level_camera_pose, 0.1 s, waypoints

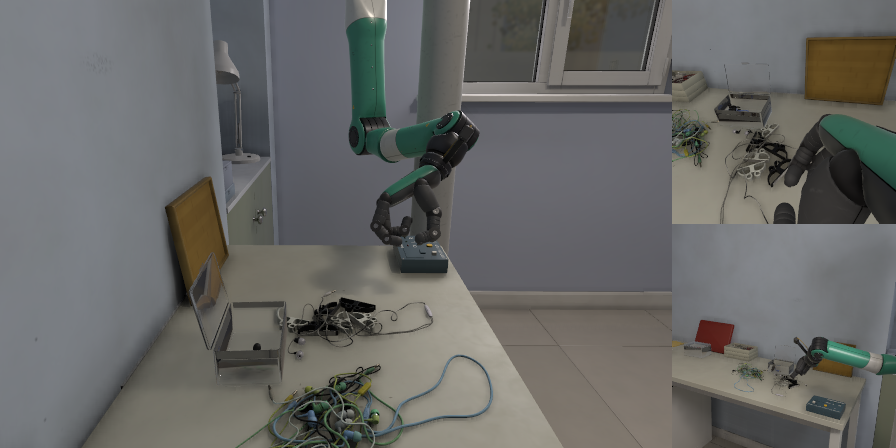R 136 301 776, 7 83 -55, -100 8 0, 11, tips 24 36 133, 26 79 135, 8 54 92. Camera 405, 0 31 95, 100 0 0
R534575444507583445400508500011t500500500i500500500m500500500

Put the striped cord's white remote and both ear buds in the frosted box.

R540579442508584447400509498012t500500501i499502500m500500501
